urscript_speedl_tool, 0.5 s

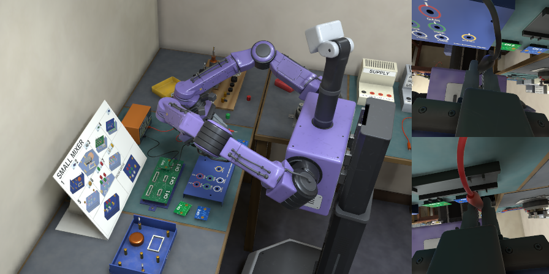R 97 1200 1501, 73 65 -19, 24 1 97, 10. L 44 1147 1319, 71 69 -13, 23 -5 97, 10. Base. Camera 1246, 2 64 77, 100 -3 0

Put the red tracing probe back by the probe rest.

speedl(in_tool([0.019, 0.001, 0.014, 0.00, 0.00, 0.00]), a=5) # right
rq_move(255) # right
speedl(in_tool([-0.007, 0.031, 0.005, 0.04, -0.07, -0.05]), a=5) # left
rq_move(254) # left
set_base([0.000, 0.000, 0.000])
